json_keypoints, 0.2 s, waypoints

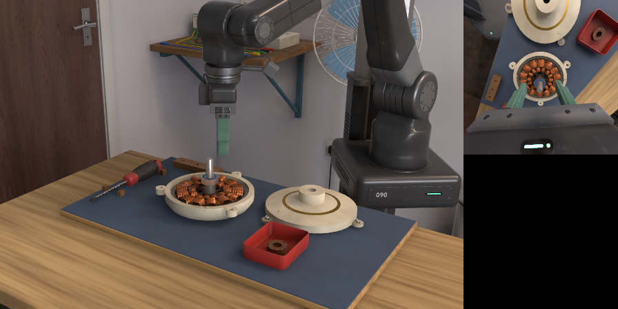R 382 -465 150, 0 0 -100, 100 -5 0, 59. Camera 1434 -517 529, -93 6 -36, 6 100 1
{"arm": {"points": [382.2, -465.4, 270.2, 342.2, -463.2, 150.3, 421.4, -467.5, 150.0]}}

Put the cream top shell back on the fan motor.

{"arm": {"points": [392.5, -415.4, 271.4, 351.5, -418.6, 151.6, 432.4, -411.9, 151.2]}}
